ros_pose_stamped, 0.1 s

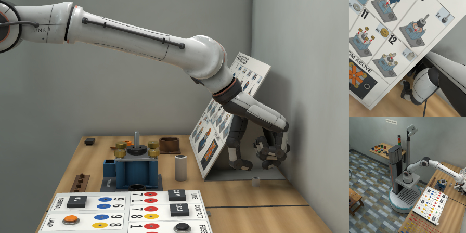R 814 159 34, 0 0 -100, 97 25 0, 9, tips 24 45 155, 25 89 157, 9 62 105, -14 57 93, -30 56 84. Base. Camera 672 -1046 390, -4 98 -19, 100 4 0
pose: {position: {x: 0.8138, y: 0.1587, z: 0.0340}, orientation: {x: -0.611, y: -0.792, z: -0.002, w: 0.001}}
gripper: {position: 0.0089}
thumb: {thumb_x: 0.0241, thumb_y: 0.0449, thumb_z: 0.1549}
index: {index_x: 0.0252, index_y: 0.0885, index_z: 0.1568}
middle: {middle_x: 0.0087, middle_y: 0.0617, middle_z: 0.1052}
ring: {ring_x: -0.0140, ring_y: 0.0573, ring_z: 0.0935}
little: {little_x: -0.0299, little_y: 0.0556, little_z: 0.0843}
base: {forward: 0.0000, left: 0.0000, turn_left: 0.000}

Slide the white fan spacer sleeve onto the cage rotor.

pose: {position: {x: 0.8139, y: 0.1587, z: 0.0310}, orientation: {x: -0.611, y: -0.792, z: -0.002, w: 0.001}}
gripper: {position: 0.0083}
thumb: {thumb_x: 0.0244, thumb_y: 0.0455, thumb_z: 0.1540}
index: {index_x: 0.0251, index_y: 0.0886, index_z: 0.1569}
middle: {middle_x: 0.0083, middle_y: 0.0618, middle_z: 0.1047}
ring: {ring_x: -0.0141, ring_y: 0.0574, ring_z: 0.0932}
little: {little_x: -0.0301, little_y: 0.0557, little_z: 0.0834}
base: {forward: 0.0000, left: -0.0001, turn_left: 0.000}
